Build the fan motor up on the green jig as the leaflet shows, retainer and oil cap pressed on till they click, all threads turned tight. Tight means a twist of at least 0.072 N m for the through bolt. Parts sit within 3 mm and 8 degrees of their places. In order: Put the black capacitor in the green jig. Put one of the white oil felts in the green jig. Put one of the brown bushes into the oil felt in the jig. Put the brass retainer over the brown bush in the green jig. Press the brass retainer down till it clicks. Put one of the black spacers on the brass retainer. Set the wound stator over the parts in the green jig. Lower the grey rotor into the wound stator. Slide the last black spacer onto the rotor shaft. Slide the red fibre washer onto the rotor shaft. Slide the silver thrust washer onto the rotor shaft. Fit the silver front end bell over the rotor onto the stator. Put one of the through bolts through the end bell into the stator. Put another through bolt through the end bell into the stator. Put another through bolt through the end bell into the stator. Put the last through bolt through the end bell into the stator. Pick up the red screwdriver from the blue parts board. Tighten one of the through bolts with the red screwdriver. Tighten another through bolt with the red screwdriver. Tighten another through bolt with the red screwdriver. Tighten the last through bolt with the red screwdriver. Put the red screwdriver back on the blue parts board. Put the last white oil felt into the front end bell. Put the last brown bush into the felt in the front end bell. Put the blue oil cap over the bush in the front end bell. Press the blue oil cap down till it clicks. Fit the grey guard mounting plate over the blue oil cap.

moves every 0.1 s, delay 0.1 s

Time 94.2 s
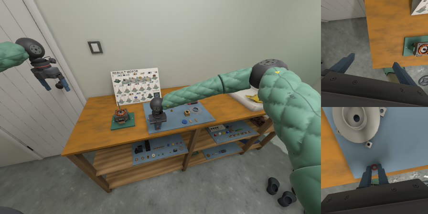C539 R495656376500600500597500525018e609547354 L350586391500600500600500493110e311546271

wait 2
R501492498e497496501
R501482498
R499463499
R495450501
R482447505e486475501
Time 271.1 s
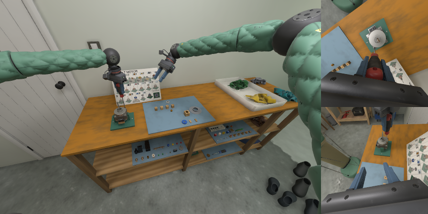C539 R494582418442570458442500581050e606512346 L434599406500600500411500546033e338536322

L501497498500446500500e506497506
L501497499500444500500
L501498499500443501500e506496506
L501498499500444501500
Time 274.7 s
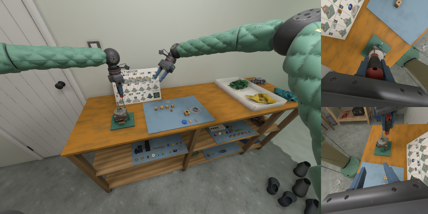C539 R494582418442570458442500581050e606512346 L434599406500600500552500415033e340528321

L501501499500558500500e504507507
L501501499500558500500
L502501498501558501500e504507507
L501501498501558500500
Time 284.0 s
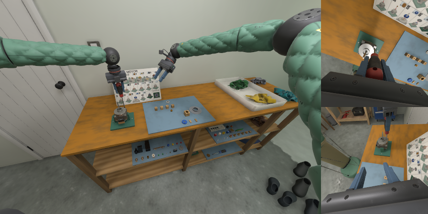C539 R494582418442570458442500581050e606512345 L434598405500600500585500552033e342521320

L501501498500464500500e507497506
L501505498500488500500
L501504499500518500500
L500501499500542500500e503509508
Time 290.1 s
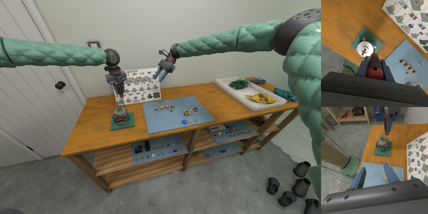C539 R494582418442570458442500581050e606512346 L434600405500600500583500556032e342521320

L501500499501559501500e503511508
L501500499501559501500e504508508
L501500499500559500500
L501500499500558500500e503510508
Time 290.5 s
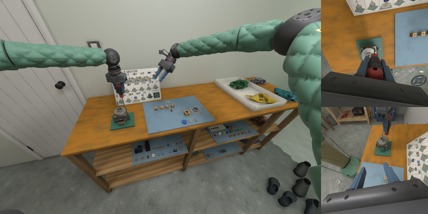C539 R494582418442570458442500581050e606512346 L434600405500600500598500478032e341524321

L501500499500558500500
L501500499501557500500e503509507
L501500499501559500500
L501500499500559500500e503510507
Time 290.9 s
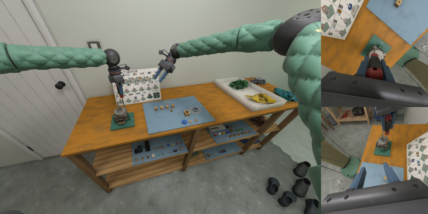C539 R494582418442570458442500581050e606512346 L434600406500600500552500414032e340527321

L501500499500559500500e505507508
L502500499501558500500
L502500498501559500500e503510507
L501500498500558500500
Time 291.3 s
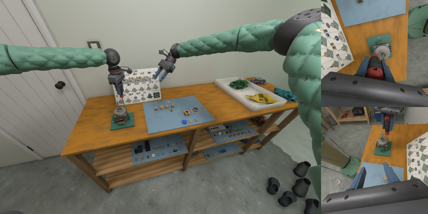C539 R494582418442570458442500581050e606512346 L434600406500600500473500404032e340529321

L501500498500558500500e504508507
L501500498500559500500
L501500498500558500500e504507507
L501500498500559500500
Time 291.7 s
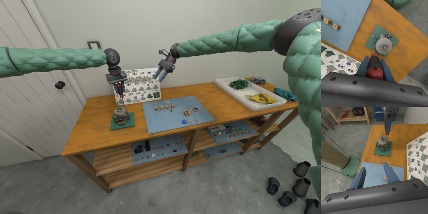C539 R494582418442570458442500581050e606512346 L434600406500600500411500454032e339532322

L501500498500559500500e504507507
L501500498500556500500
L501500499500538500500
L501500499500517500500
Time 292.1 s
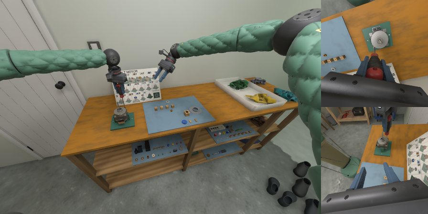C539 R494582418442570458442500581050e606512346 L434600405500600500406500533032e339534322

hold
hold
L501497498
L501493498500497500500e506498506
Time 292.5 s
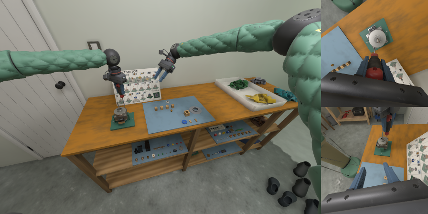C539 R494582418442570458442500581050e606512346 L434600406500600500412500547032e338535322

L501493499500479500500e507494506
L501495499500458500500e507494506
L501497499500447500500e506497506
L502497499500445500500
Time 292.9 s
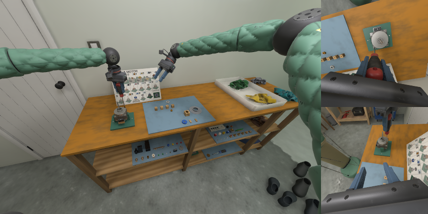C539 R494582418442570458442500581050e606512345 L434598405500600500401500510033e339532321

L501498499500444500500e507497507
L501498499500445500500
L501498499500446500500e507497507
L501498498500445500500
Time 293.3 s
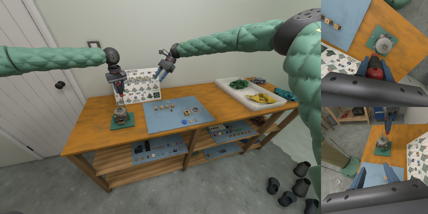C539 R494582418442570458442500581050e606512345 L434598406500600500422500437033e339531321

L501498498500445500500e507494506
L501498498500446500500
L501497499500446500500e507495506
L500498499500444500500
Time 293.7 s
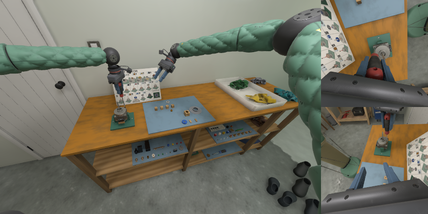C539 R494582418442570458442500581050e606512345 L434598405500600500489500401033e340528321

L500498499500445500500e507495506
L501498499500446500500
L501497499500445500500e507494506
L501498498500448500500
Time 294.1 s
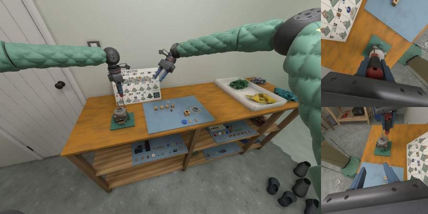C539 R494582418442570458442500581050e606512345 L434598406500600500563500422033e340526321

L501501498500467500500
L501506498500490500500
L501505499500519500500e505505508
L501501499500541500500e504505507
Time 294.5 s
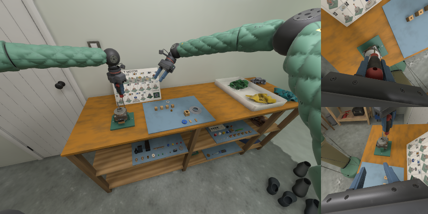C539 R494582418442570458442500581050e606512345 L434600406500600500586500449033e341525321

L501500499500552500500
L501500499500554500500e503509507
L501500499500555500500
L501501499500555500500e503508507
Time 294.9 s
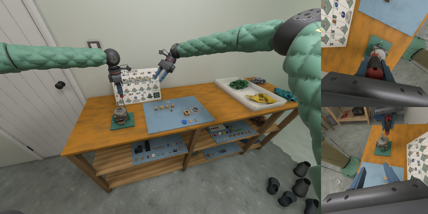C539 R494582418442570458442500581050e606512346 L434600406500600500532500405032e340527321

L501500498501555500500
L501501498501555500500e504508507
L501501499500555500500
L502501499500551500500e505507508
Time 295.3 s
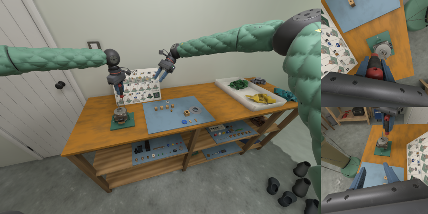C539 R494582418442570458442500581050e606512346 L434600406500600500457500410032e340529321

L501501499500534500500
L501501498500515500500
hold
hold
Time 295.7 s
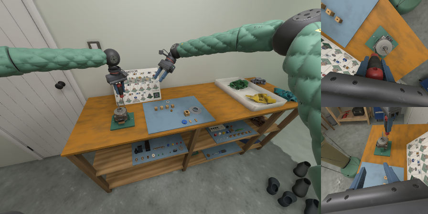C539 R494582418442570458442500581050e606512346 L434600406500600500426500432032e339531322

L501493499
L502482499
L504464498500500500500
L509446497499495498500e509482504
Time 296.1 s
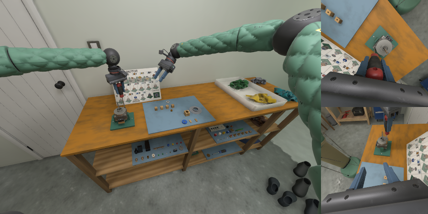C539 R494582418442570458442500581050e606512345 L434599405501600499426500433033e340530320

L525458494495480493500e514487511
L541483496490465487500e517499519
L551501500489457481500e513509518
L553509503491455478500e506514512
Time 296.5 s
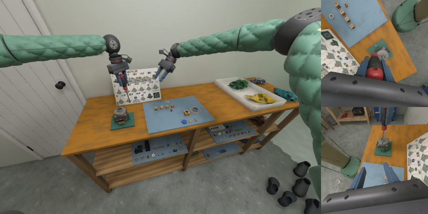C539 R494582418442570459442500581050e606512346 L446584405515599493453501412032e342525324

L551513503495455477500e500517506
R500498497 L551510502499455477500e498515503
R499500494 L546507501502460480500e499509502
R497503493 L541505502504465482500e502504504
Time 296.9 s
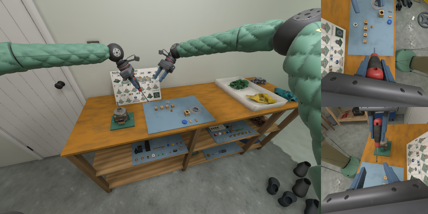C539 R494583418442570458442500581050e606512345 L466589406545589507514501401032e342529323

R494507493 L535505504505469485500e505500506
R490513492 L529506504506473488500e508496508
R486519489 L521505503505480491500e510496509
R483520487 L512502501
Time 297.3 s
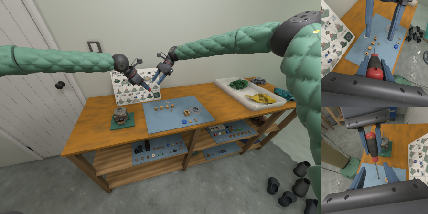C539 R490587416442570458442500581050e605513346 L479591408553578534553501415032e343528325

R484518486 L504500499501497498500
R487513489
R490511490
R494508493 L501498498
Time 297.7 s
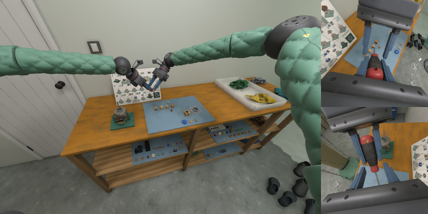C539 R484594411442570458442500581050e603516348 L481592409553576538558500418032e344527325

R496506495
R498503497
R500500497500500500464
R501498498 L501498498501499500500
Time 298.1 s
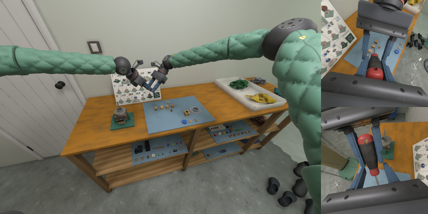C539 R482597409442570458442500581050e602517349 L481592409553576538558500418032e344527325

L501498498
hold
hold
hold
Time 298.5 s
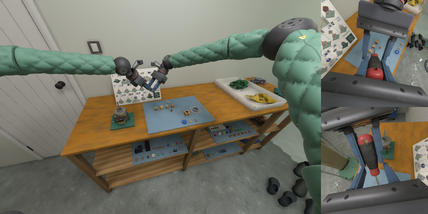C539 R482597409442570458442500581050e602517349 L481592408553576539559501419032e344527325

hold
hold
hold
hold
L502498498500500500517
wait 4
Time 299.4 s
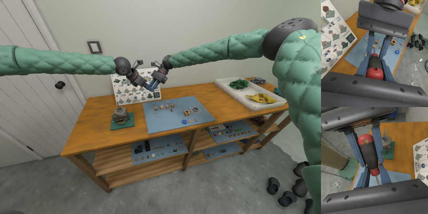C539 R482597409442570458441500581026e602517349 L481592409553576539559501419032e344526325

hold
hold
L501499499
L499497498
L495490494
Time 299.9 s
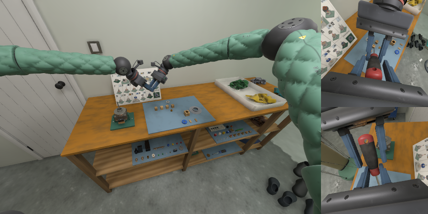C539 R482597409442570458442500581026e602517349 L481592408553576539559501419049e344527325

L489481490
L482471484
L475464480e482498477
L471461478499500501500e480497473
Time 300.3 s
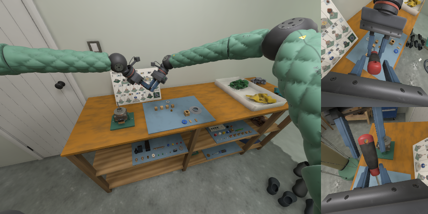C539 R482597409442570458442500581026e602517348 L476585405553576539559501419049e339526319

R504500499501498500500 L466464478498501502500e480500472
R512504502502491498500 L457474479496501505500e478505470
R523509507504481496500 L449484481495500507500e479509470
R538516512507468494500 L445493481493500509500e481511472
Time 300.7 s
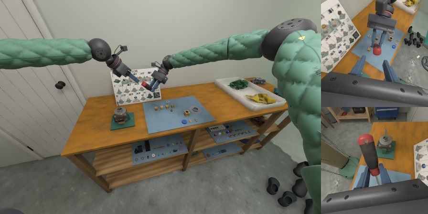C539 R484598410445571456438500578026e601518350 L461572397551578537558501419049e329526306

R550521516510458493500 L443496482493500510500e483512474
R557523519512452493500 L443496481493500510500e484512474
R558523520514451495500 L443496481493500510500e486511475
R558523521515451497500e483510507 L443496480492500511500
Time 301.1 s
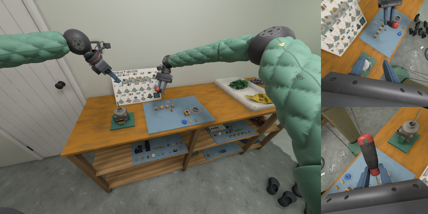C539 R502606416479581445406499534026e593522353 L438570390540587529558500419049e320531291

R558523523515450499500e493507503 L444495481492500511500
R557523525515449502500e503507501 L442495481492500511500
R554523526514450505500 L442496482493500510500
R554524527513450508500 L441496481493500511500
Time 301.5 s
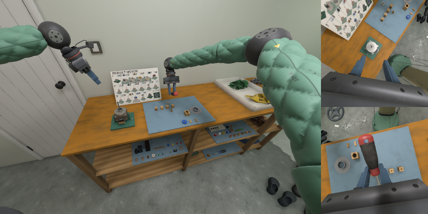C539 R525616426513591461406499466026e594523353 L415568382528594520558500419049e315536279

R552524526512450510500 L441495481492499511500
R550523525510451511500e537521493 L443495482492499511500
R550525525508450512500e539528492 L442495481493500511500
R546528523505452513500e537535492 L444495482493500510500
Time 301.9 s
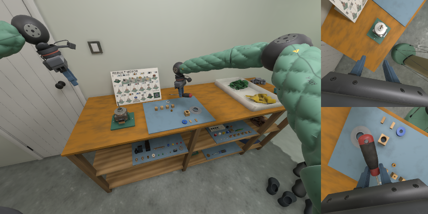C539 R546627438518598489451499413026e610527350 L390567375514598511558500419049e310544270

R542535520503455513500 L447495483493500510500
R534542516501464511500 L459496487494500508500
R524545510500475508500 L473498491496500506500
R513538505500486504500 L486499495
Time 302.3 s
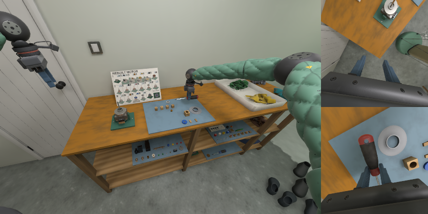C539 R562641447504600500510500401026e625541346 L369565369503600502558500418049e308550263

R505523501 L496498498
R501513499501499500500
R501509498
R501504499 L501498498
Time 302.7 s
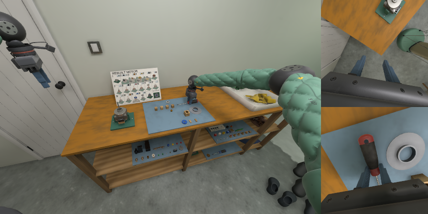C539 R565653448500600500523500403026e627550346 L365566368500600500558500419049e308550262

R501500499500500500518
hold
hold
hold
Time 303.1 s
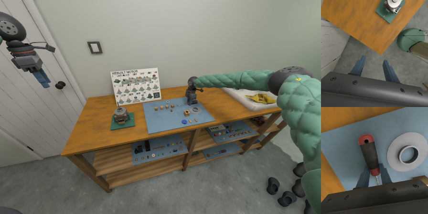C539 R565655448500600500523500403039e626551346 L365566368500600500558500419049e308550262

hold
hold
R501491499
R501483499e493495503
R501473499
